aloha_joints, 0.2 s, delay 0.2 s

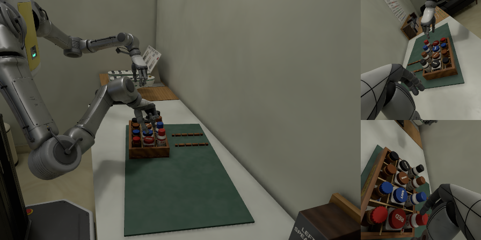R joints 17 35 -45 126 11 -74 5, 536 -141 148, 30 -24 -92, 64 77 0, 31, tips 13 18 134, 16 83 135, 7 47 79, -11 45 69. L joints 24 56 -19 110 84 -75 -34, 573 311 211, 0 0 -100, -34 94 0, 60, tips 12 -13 134, 26 -89 136, 7 -89 135, -11 -44 71. Torso joints 817. Base. Camera 310 -1050 636, 33 84 -43, 94 -34 7
[0.422, 0.971, -0.336, 1.926, 1.463, -1.314, -0.588, 0.58, 0.012, -0.013, 0.134, 0.026, -0.089, 0.136, 0.007, -0.089, 0.135, -0.011, -0.044, 0.071, 0.292, 0.605, -0.792, 2.207, 0.196, -1.292, 0.087, 0.30, 0.013, 0.018, 0.134, 0.016, 0.083, 0.135, 0.007, 0.047, 0.079, -0.011, 0.045, 0.069, 0.817, 0.000, 0.000, 0.000]

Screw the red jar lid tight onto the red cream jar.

[0.422, 0.971, -0.336, 1.926, 1.463, -1.314, -0.588, 0.58, 0.013, -0.013, 0.134, 0.026, -0.089, 0.135, 0.007, -0.089, 0.135, -0.011, -0.044, 0.072, 0.384, 0.941, -0.566, 2.154, 1.014, -1.113, -0.215, 0.30, 0.013, 0.018, 0.134, 0.016, 0.083, 0.135, 0.007, 0.047, 0.079, -0.011, 0.043, 0.071, 0.817, 0.000, 0.000, 0.000]
